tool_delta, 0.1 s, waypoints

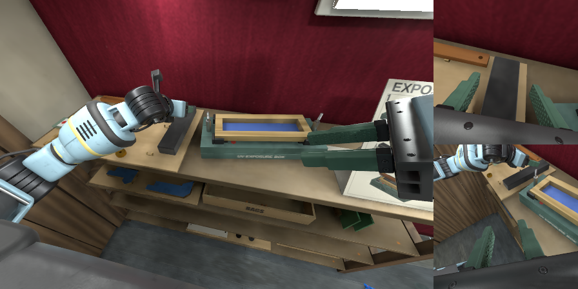R 139 171 152, -69 58 43, 53 1 85, 36. L -134 338 494, 16 58 80, 98 1 -20, 75. Base. Camera 427, 0 73 68, 100 0 0

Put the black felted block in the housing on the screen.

R500500500 L471501521500500499500 B500500500
